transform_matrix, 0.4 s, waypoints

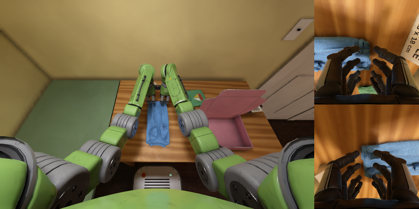R 595 -47 60, -1 7 -100, -100 0 1, 31, tips 18 -24 147, 18 24 146, -18 24 146, -18 -24 147. L 596 40 60, 0 -7 -100, 100 0 0, 32, tips 18 24 147, 18 -24 147, -18 -24 147, -18 24 146. Base. Head 0 57. Camera 106 0 750, 54 0 -84, 0 -100 0
right matrix: -0.001 -1.000 -0.005 0.595 -0.998 0.001 0.065 -0.047 -0.065 0.005 -0.998 0.060; gripper: 0.031; thumb: 0.018 -0.024 0.147; index: 0.018 0.024 0.146; middle: -0.018 0.024 0.146; ring: -0.018 -0.024 0.147
left matrix: -0.001 1.000 -0.002 0.596 0.998 0.001 -0.068 0.040 -0.068 -0.002 -0.998 0.060; gripper: 0.032; thumb: 0.018 0.024 0.147; index: 0.018 -0.024 0.147; middle: -0.018 -0.024 0.147; ring: -0.018 0.024 0.146
base: 0.000 0.000 0.000
head: 0.000 0.998

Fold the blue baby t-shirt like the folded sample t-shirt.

right matrix: -0.005 -1.000 0.003 0.593 -0.998 0.005 0.068 -0.043 -0.068 -0.002 -0.998 0.019; thumb: 0.018 -0.024 0.146; ring: -0.018 -0.024 0.146
left matrix: -0.001 1.000 0.003 0.594 0.998 0.002 -0.070 0.040 -0.070 0.003 -0.998 0.019
head: 0.002 0.998
